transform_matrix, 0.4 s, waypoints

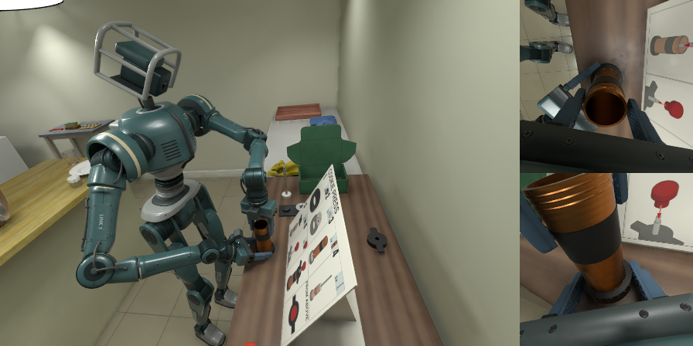R 456 -97 16, 60 67 -44, 74 -67 -1, 67. L 460 -96 109, -2 0 -100, 100 -5 -2, 61. Base. Camera 771 -648 698, -40 77 -50, 91 39 -13
right matrix: 0.299 0.740 0.602 0.456 0.319 -0.672 0.668 -0.097 0.900 -0.008 -0.437 0.016; gripper: 0.067
left matrix: 0.047 0.999 -0.020 0.460 0.999 -0.047 -0.001 -0.096 -0.002 -0.019 -1.000 0.109; gripper: 0.061
base: 0.000 0.000 0.000

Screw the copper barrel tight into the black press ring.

right matrix: 0.299 0.740 0.603 0.456 0.319 -0.673 0.668 -0.097 0.900 -0.007 -0.437 0.016; gripper: 0.057
left matrix: -0.127 0.992 -0.022 0.460 0.992 0.127 0.004 -0.096 0.007 -0.021 -1.000 0.109; gripper: 0.043
